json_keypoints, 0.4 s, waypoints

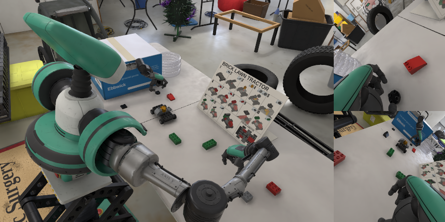R 487 -378 828, 1 0 -100, 14 99 0, 35, tips 15 12 124, 15 81 125, 6 43 74, -10 41 66, -22 39 59. L 674 321 763, 0 0 -100, -99 14 0, 29, tips 16 -17 107, 16 -78 108, 6 -43 74, -10 -40 66, -22 -39 60. Base. Camera -144 -707 1629, 52 60 -62, 76 -65 1
{"right": {"points": [485.5, -377.3, 947.9, 482.9, -404.9, 827.9, 490.4, -350.6, 827.8], "thumb": [14.9, 12.3, 124.1], "index": [15.5, 81.0, 125.4], "middle": [6.5, 43.3, 73.8], "ring": [-9.8, 40.5, 65.7], "little": [-21.6, 39.5, 59.1]}, "left": {"points": [674.3, 321.8, 882.7, 649.8, 324.7, 762.8, 698.1, 317.7, 762.7], "thumb": [16.2, -16.5, 106.7], "index": [16.0, -77.7, 107.5], "middle": [6.4, -43.1, 74.3], "ring": [-9.9, -39.9, 66.5], "little": [-21.6, -38.8, 60.0]}, "base": [0.0, 0.0, 0.000]}

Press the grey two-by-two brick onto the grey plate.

{"right": {"points": [475.6, -467.7, 931.1, 475.7, -494.9, 811.0, 484.5, -440.6, 811.3], "thumb": [15.6, 11.7, 124.0], "index": [15.4, 81.1, 125.4], "middle": [6.5, 43.3, 73.9], "ring": [-9.9, 40.5, 65.8], "little": [-21.4, 39.5, 59.1]}, "left": {"points": [674.3, 321.5, 881.9, 650.1, 324.4, 762.0, 697.7, 317.5, 761.9], "thumb": [16.3, -16.5, 106.6], "middle": [6.4, -43.0, 74.3], "ring": [-10.1, -40.1, 65.7], "little": [-20.9, -38.7, 59.9]}, "base": [-0.1, 0.0, 0.000]}
